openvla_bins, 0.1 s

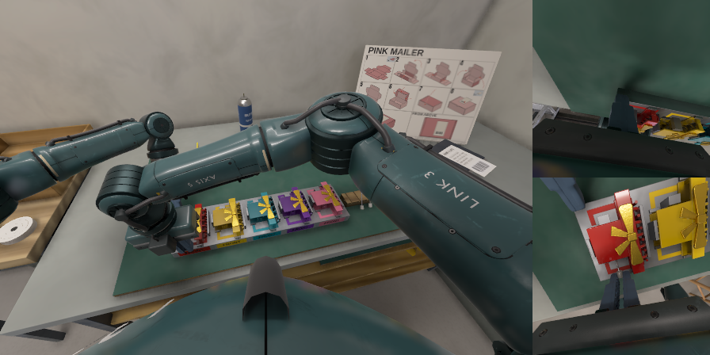R -180 153 441, 7 64 77, 98 -20 8, 8. L -234 78 526, 13 96 26, 97 -17 15, 0. Base. Head 0 46. Camera 1309, 0 -70 -72

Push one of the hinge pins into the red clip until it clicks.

128 127 129 128 128 128 0 128 128 128 128 128 128 0 128 128 128 128 128
